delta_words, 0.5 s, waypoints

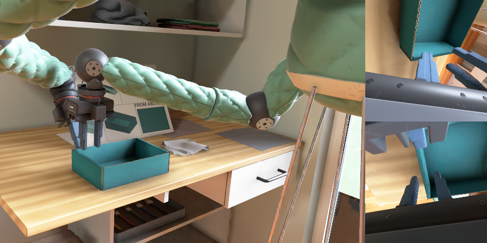R -225 316 914, -2 100 1, 71 0 71, 31. L -269 336 965, 39 81 -44, 55 -59 -60, 0. Base. Camera 1221, 2 25 97, 100 -7 0

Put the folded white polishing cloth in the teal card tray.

R right 92 up 14 away 79 tipaway 4 ccw 20 tipleft 7 open 4 L right 1 up 1 away 1 B500500500
